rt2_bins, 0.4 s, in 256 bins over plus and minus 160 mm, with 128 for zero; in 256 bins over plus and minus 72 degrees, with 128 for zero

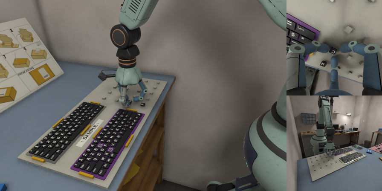R 459 -71 16, 1 0 -100, 1 -100 0, 27, tips 0 -21 133, 19 11 133, -18 10 133. Base. Camera 180 513 435, 31 -80 -52, -94 -35 -2

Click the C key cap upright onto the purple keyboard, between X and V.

0 128 128 128 128 128 128 226 128 132 128 124 126 128 132 126 128 128 128 128
